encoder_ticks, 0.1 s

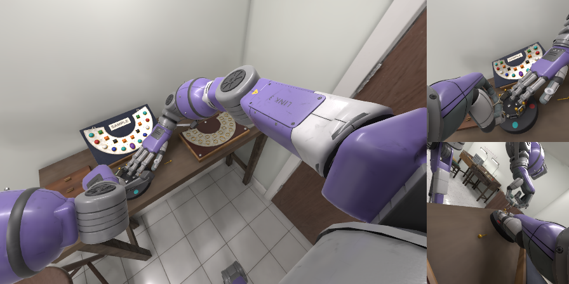R joints 99 17 -119 39 -11 70 52, 530 -43 -10, 0 34 -94, -44 84 31, 29, tips 55 104 74, 27 143 97, 4 153 102, -17 144 99. L joints 104 32 -114 127 18 -95 128, 457 69 69, 25 -7 -97, -92 -33 -21, 0, tips 19 -36 107, 19 -52 107, 6 -45 62, -10 -43 56. Torso joints 433. Base. Head -34 52. Camera 147 -41 509, 51 -34 -78, -56 -83 0
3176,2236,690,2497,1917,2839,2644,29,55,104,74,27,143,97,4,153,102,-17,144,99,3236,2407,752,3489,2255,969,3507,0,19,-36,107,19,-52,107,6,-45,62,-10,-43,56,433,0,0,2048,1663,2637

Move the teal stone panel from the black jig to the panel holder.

3175,2237,683,2497,1904,2833,2630,15,55,104,74,34,129,110,4,153,102,-18,146,95,3299,2506,736,3508,2311,1104,3391,0,19,-44,102,20,-46,104,6,-45,62,-10,-43,56,433,0,0,2048,1664,2637
